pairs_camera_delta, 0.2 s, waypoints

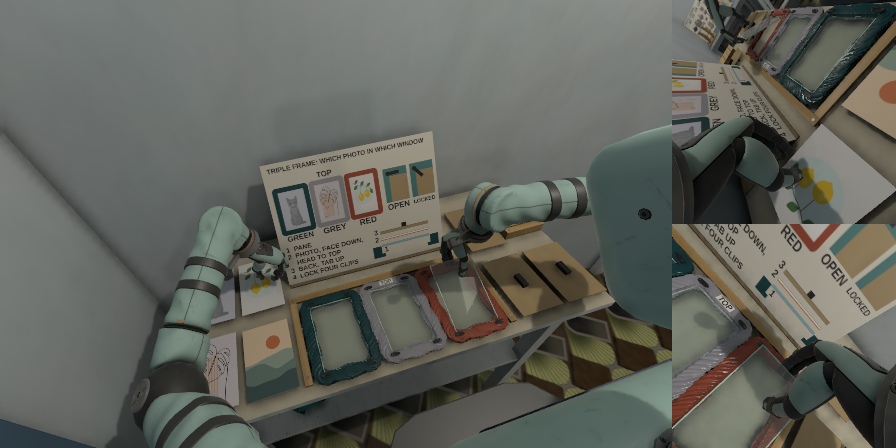R 270 98 703, 16 90 40, -23 -35 91, 34, tips 12 16 104, 17 63 105, 3 63 105. L -159 123 740, -19 67 72, -94 8 -33, 21, tips 12 -22 104, 18 -56 106, 4 -57 105. Base. Camera 659, -7 -70 -71

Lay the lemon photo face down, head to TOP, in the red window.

R: position x=-1 y=+9 z=+18 rotation rx=+0.7 ry=+0.6 rz=+0.5 grip=+1 thumb thumb_x=+0 thumb_y=+0 thumb_z=+0 index index_x=+0 index_y=+0 index_z=+0 middle middle_x=+0 middle_y=+0 middle_z=+0 | L: position x=+0 y=+0 z=+0 grip=+1 thumb thumb_x=+0 thumb_y=+0 thumb_z=+0 index index_x=+0 index_y=+0 index_z=+0 middle middle_x=+0 middle_y=+0 middle_z=+0 | base forward=+0 left=+0 turn_left=+0.0
